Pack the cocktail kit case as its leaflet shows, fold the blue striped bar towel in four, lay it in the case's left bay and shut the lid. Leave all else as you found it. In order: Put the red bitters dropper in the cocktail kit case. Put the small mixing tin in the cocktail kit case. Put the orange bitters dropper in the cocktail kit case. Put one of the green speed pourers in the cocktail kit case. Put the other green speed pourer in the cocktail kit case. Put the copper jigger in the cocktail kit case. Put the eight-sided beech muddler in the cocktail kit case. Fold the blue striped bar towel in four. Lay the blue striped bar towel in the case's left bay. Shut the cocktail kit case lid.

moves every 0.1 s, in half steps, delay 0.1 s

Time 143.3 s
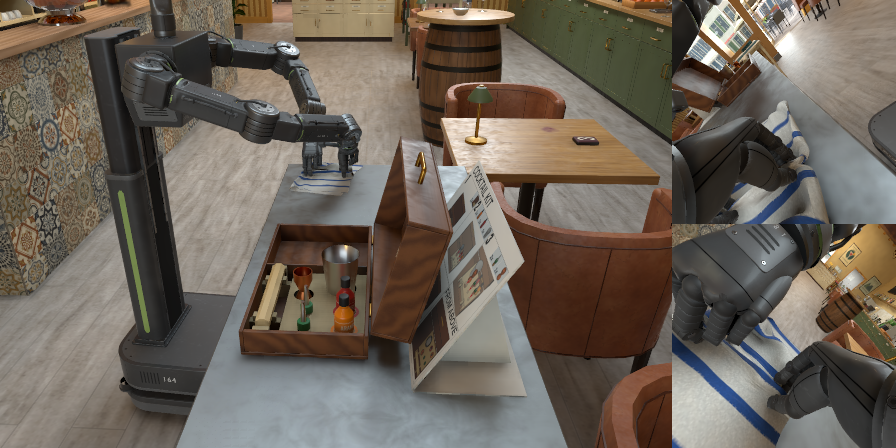C527 R504670678500600500502500600004t513524605i521540605m505541606r492533556l483533550e447608613 L475670678500600500502500600000t510470605i520459605m505457605r492466554l482467549e451595763

Rt504541479i493484491m498485489r500500497 Lr500500498l501499498
Rt505541478i494482490m498484489 Lt508463478m498518489r500500498
R499490498i495481490r500500498l501500498 L498488501r500500498l500500498
R499468498498502501500r500500498 L498466501500502500500r500500498l500500498
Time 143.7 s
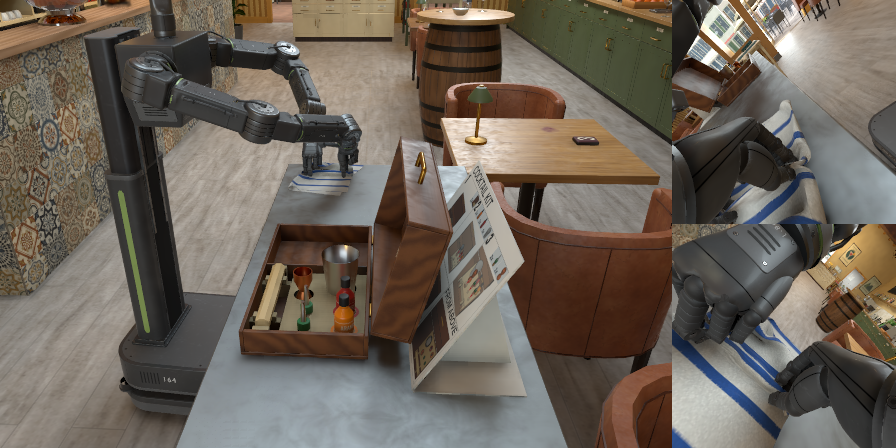C527 R503670677500600500502500600001t514528605i520541605m505541605r492533553l482533548e447608613 L475670678500600500502500600000t510469604i520460605m505457605r492466551l483466546e451595763

R499448498r500500498l500500498e509470482 L498446501t508463478r500500498
R496436497t504539477i493480489m498483489r500500498l500500498e512462480 L497436499r500499498l500500498
R495448498r500500498 L495448498l500499498
R496468497r500500498l500500498 L496470497r500499499
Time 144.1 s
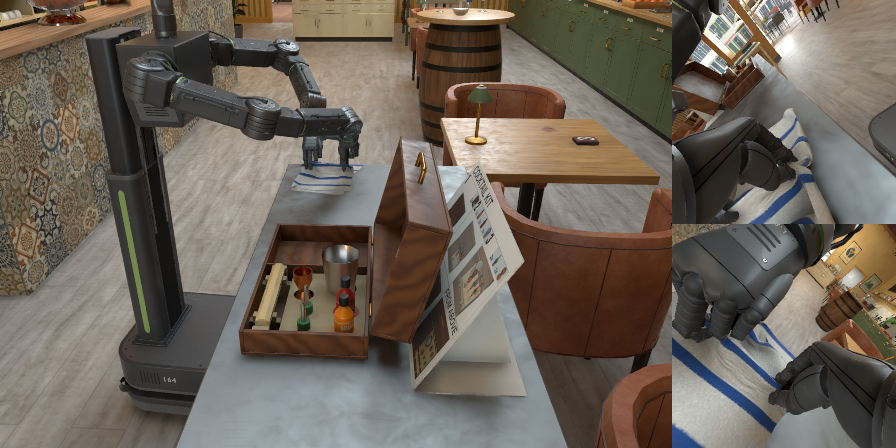C527 R504663677500600500503500600000t514528605i520542605m505541604r492533551l482533546e448604610 L475663678500600499503501600000t510469604i520460605m505457605r492466549l482466544e450592765

Rr500501498l500501498 Lr500499499
Rt504540477
hold
Rr500501499l500501499 Lr499499499
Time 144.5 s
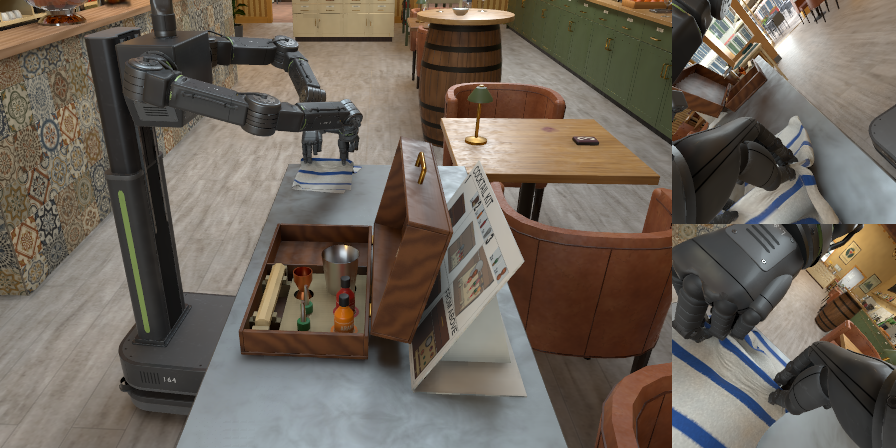C527 R504659677500600500503500600000t514528605i520541605m505541605r492534549l482534544e449602609 L475659678500600500503500600000t510469604i520460605m505457605r492465548l482465543e450591765

hold
R496488497 L497486499
R496464497r499501499l500501500 L497460499e501480502
R496434497 L496430497e500464504
R496412497 L495406496
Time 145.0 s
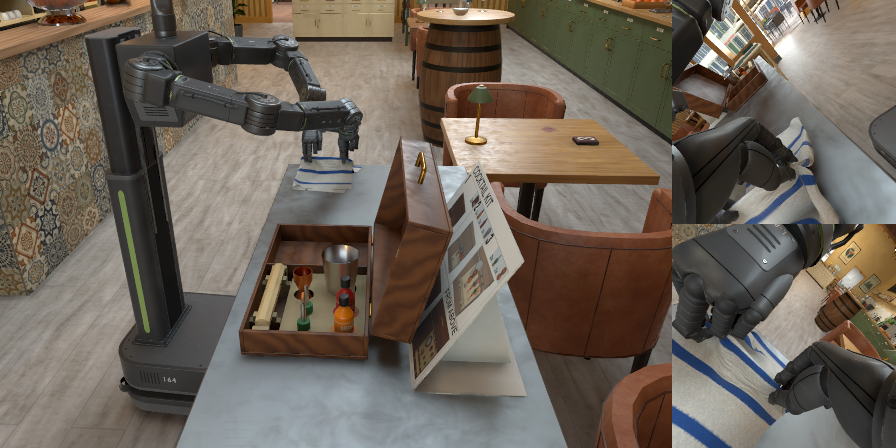C527 R504658677500600500503500600000t514528605i520541605m505541605r492535547l482535543e449601608 L475657678500600500503500600000t510469604i520460605m505457605r491464547l482465543e450589766

R496402493r500501500 L496398488
R498400483500496500500 L497398477500496500500
R499408469500494500500 L498410458503492501500
R502422452501488502500e500460475 L502428438503490501500
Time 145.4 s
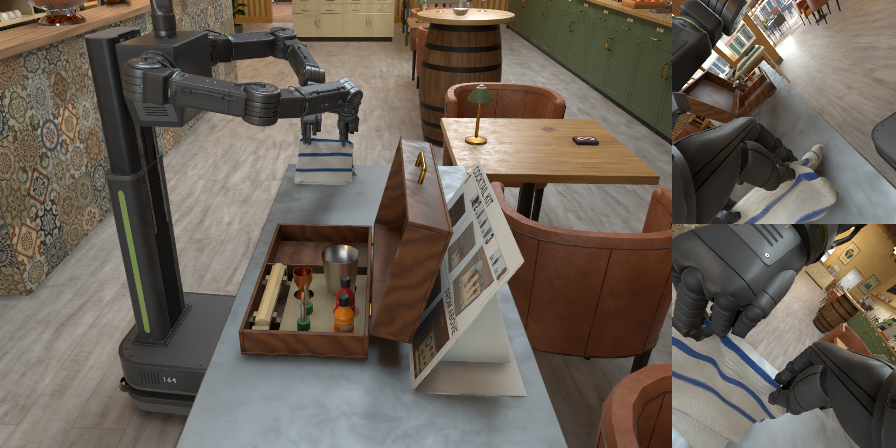C527 R504642676500600500503500600000t514528605i520541605m505541605r491536547l482535543e450593604 L475641677500600499502501600000t510469604i520460605m505457605r491464547l482465543e449582767

R503438440503488501500 L503444428500488500500e534464448
R503456440503486501500 L503460433500488500500
R501470454500490500500 L500472448500490500500
R498484474 L498486470
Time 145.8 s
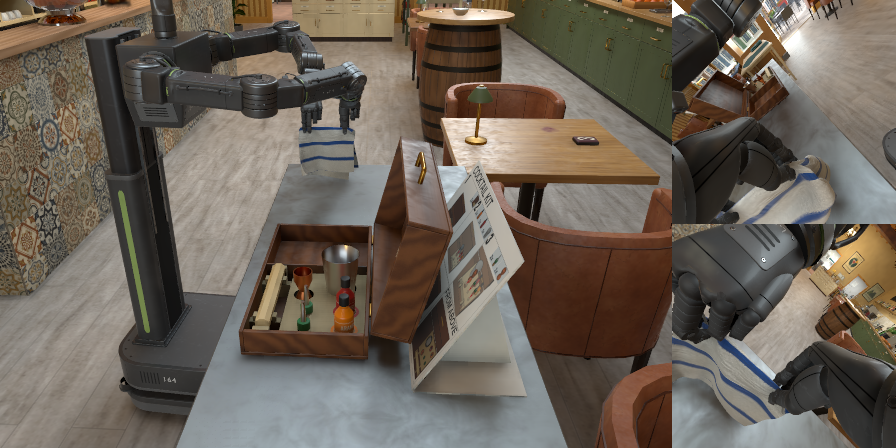C527 R505630668500600501496499600000t514528605i520541605m505541605r492536547l482535543e450587598 L476630666500600500496500600000t510469604i520460605m505457605r491464547l482465543e455575759

hold
hold
hold
hold
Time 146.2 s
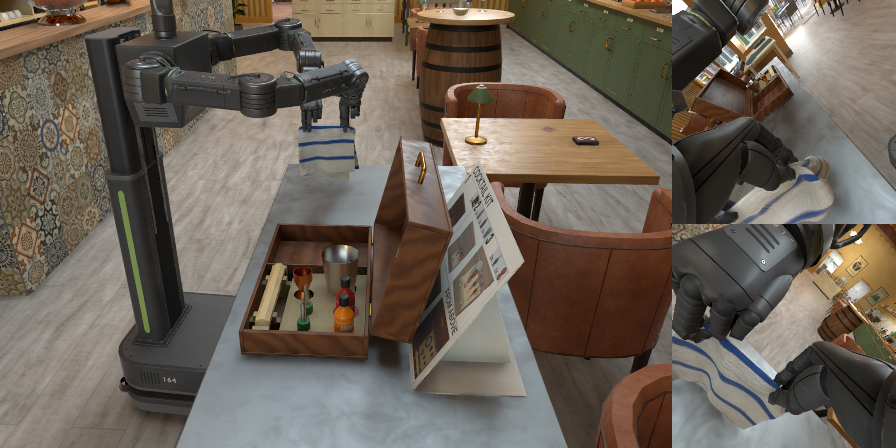C527 R505628664500600500493500600000t514528605i520541605m505541605r492536547l482535543e449586597 L476628662500600501493499600000t510469604i520460605m505457605r491464547l482465543e456574756

hold
hold
hold
hold
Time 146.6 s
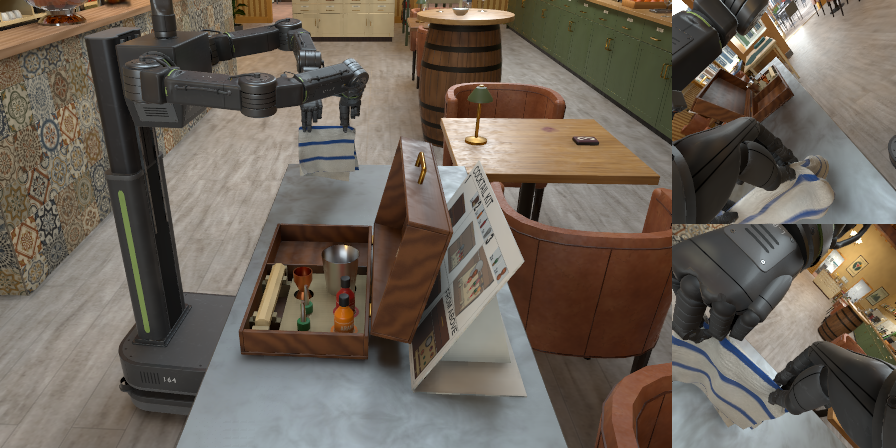C527 R505628664500600500493500600000t514528605i520541605m505541605r492536547l482535543e449586597 L476628662500600501493499600000t510469604i520460605m505457605r491464547l482465543e456574756

hold
hold
hold
hold
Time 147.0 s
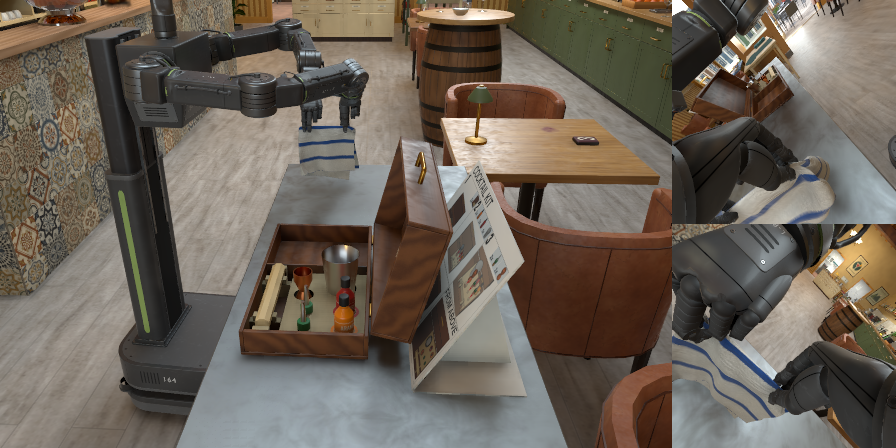C527 R505628664500600500493500600000t514528605i520541605m505541605r492536547l482535543e449586597 L476628662500600501493499600000t510469604i520460605m505457605r491464547l482465543e456574756

B501495499
B504485496
B507473493
B509461489
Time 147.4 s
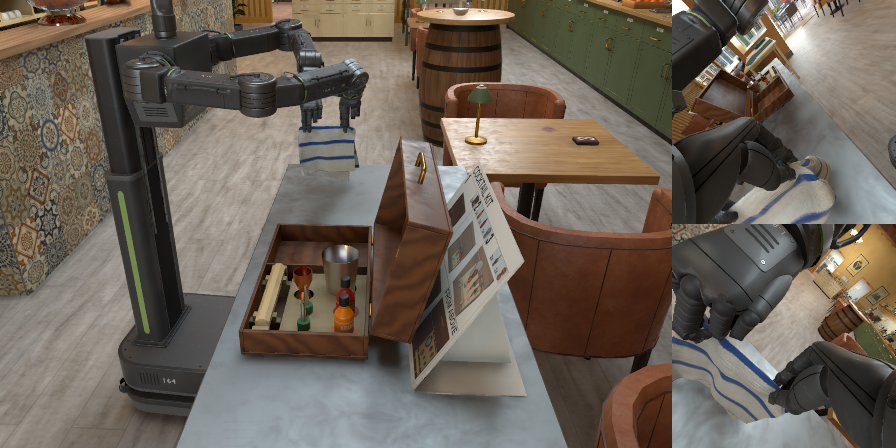C527 R505628663500600499494501600000t514528605i520541605m505541605r492536547l482535543e449586594 L476628661500600500494500600000t510469604i520460605m505457605r491464547l482465543e457574753

B511451486
B514444484
B515439483
B515436483
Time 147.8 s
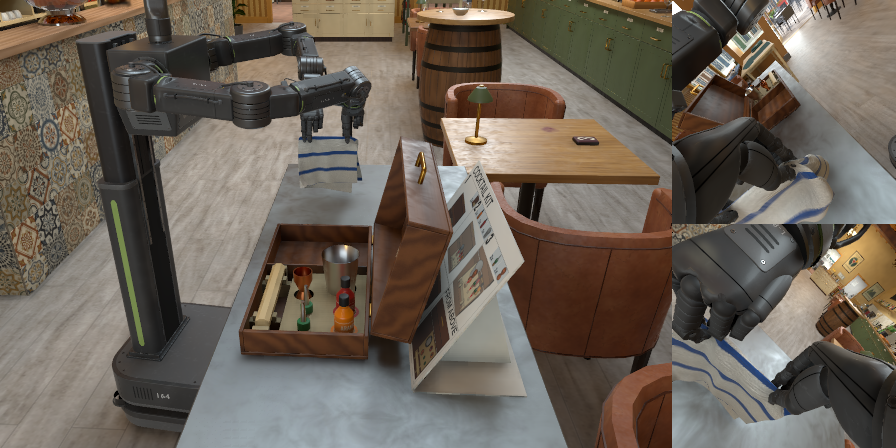C527 R506628636500600500498500600000t514528605i520541605m505541605r492536547l482535543e448586571 L477628635500600501497499600000t510469604i520460605m505457605r491464547l482465543e462574729

B515437483
B514440483
B513445484
B511452487
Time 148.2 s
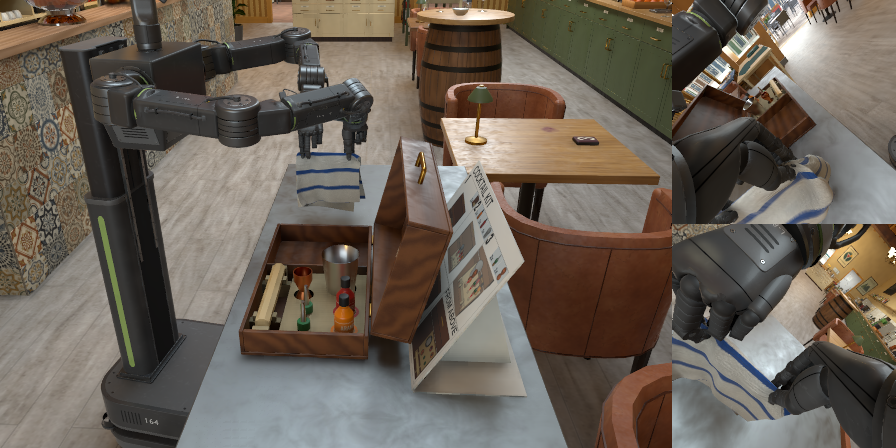C527 R507628601500600500503500600000t514528605i520541605m505541605r492536547l482535543e446586540 L478628602500600501503499600000t510469604i520460605m505457605r491464547l482465543e467574698

B509461490
B507473493
B504486496
hold
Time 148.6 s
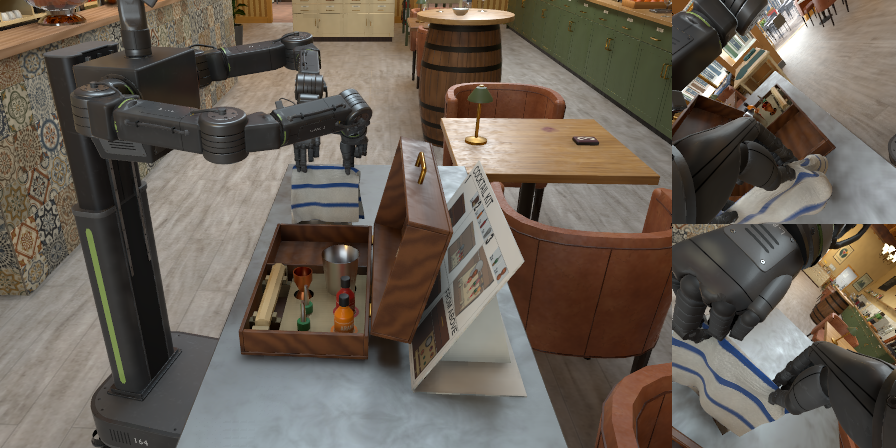C527 R506628579500600500506500600000t514528605i520541605m505541605r492536547l482535543e443586520 L477628580500600501506499600000t510469604i520460605m505457605r491464547l482465543e469574677

hold
hold
hold
hold
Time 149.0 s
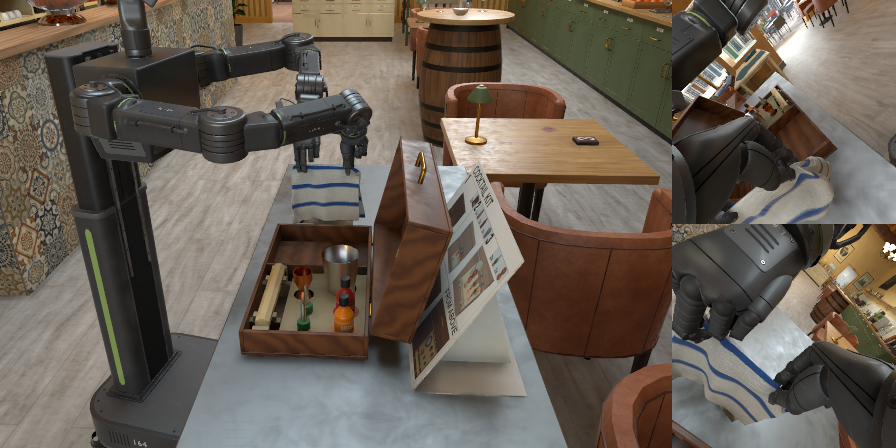C527 R506628579500600500506500600000t514528605i520541605m505541605r492536547l482535543e443586519 L477628581500600500506500600000t510469604i520460605m505457605r491464547l482465543e470574676

hold
hold
hold
hold
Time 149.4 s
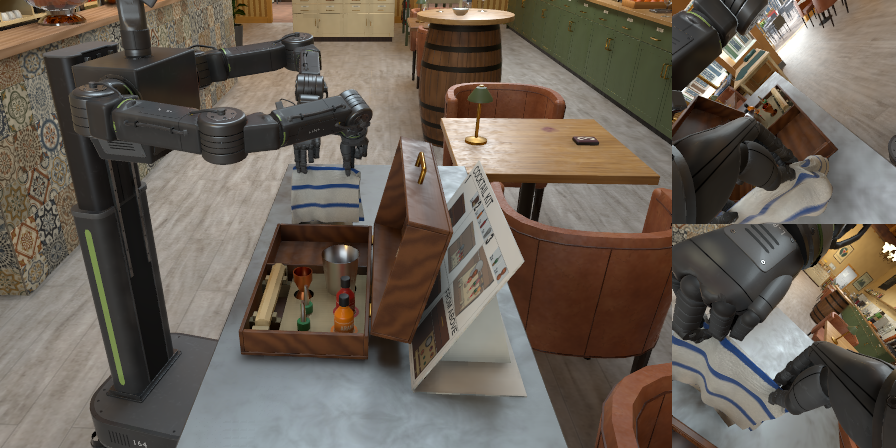C527 R506628578500600500506500600000t514528605i520541605m505541605r492536547l482535543e443586518 L477628580500600501506499600000t510469604i520460605m505457605r491464547l482465543e470574675

hold
hold
hold
hold
